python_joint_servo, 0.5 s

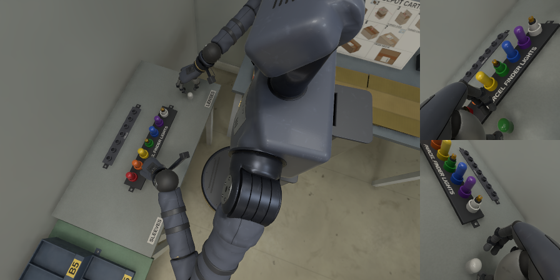R joints 11 72 -51 133 22 -48 48, 365 -233 932, 0 0 -100, 91 41 0, 33, tips 15 23 124, 24 70 125, 6 72 125, -10 40 66, -22 39 59. L joints 12 53 -48 132 21 -64 39, 381 161 930, 0 0 -100, -90 43 0, 33, tips 15 -23 124, 24 -71 125, 6 -72 125, -10 -40 66, -21 -39 59. Torso joints 822. Base. Camera 144 284 1777, 8 -33 -94, -97 -24 0
right.servo_j([0.201, 1.262, -0.897, 2.330, 0.382, -0.840, 0.834])
right.gripper.move(0.033)
right.move_thumb(0.015, 0.023, 0.124)
right.move_index(0.024, 0.070, 0.125)
right.move_middle(0.006, 0.072, 0.125)
right.move_ring(-0.010, 0.040, 0.066)
right.move_little(-0.022, 0.039, 0.059)
left.servo_j([0.207, 0.928, -0.831, 2.301, 0.360, -1.115, 0.684])
left.gripper.move(0.033)
left.move_thumb(0.015, -0.023, 0.124)
left.move_index(0.024, -0.071, 0.125)
left.move_middle(0.006, -0.072, 0.125)
left.move_ring(-0.010, -0.040, 0.066)
left.move_little(-0.021, -0.039, 0.059)
torso.move(0.822)
base.move(0.000, 0.000, 0.000)

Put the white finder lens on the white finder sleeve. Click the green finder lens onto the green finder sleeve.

right.servo_j([0.187, 1.243, -0.910, 2.290, 0.364, -0.804, 0.812])
right.gripper.move(0.036)
right.move_thumb(0.015, 0.021, 0.125)
right.move_index(0.024, 0.072, 0.125)
right.move_middle(0.006, 0.073, 0.126)
right.move_little(-0.021, 0.039, 0.060)
left.servo_j([0.188, 0.916, -0.841, 2.268, 0.330, -1.081, 0.681])
left.gripper.move(0.036)
left.move_thumb(0.015, -0.021, 0.124)
left.move_index(0.024, -0.073, 0.125)
left.move_middle(0.006, -0.073, 0.126)
left.move_little(-0.021, -0.039, 0.060)
